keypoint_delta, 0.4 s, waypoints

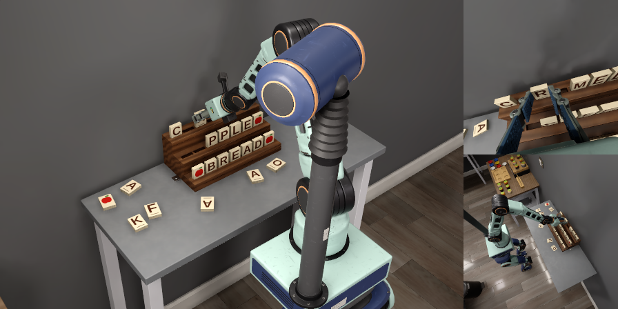R -86 1079 1559, -46 66 59, 80 1 61, 39. Base. Camera 1245, 0 62 78, 100 0 0

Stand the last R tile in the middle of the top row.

R500509501507501504493501494 B500500500
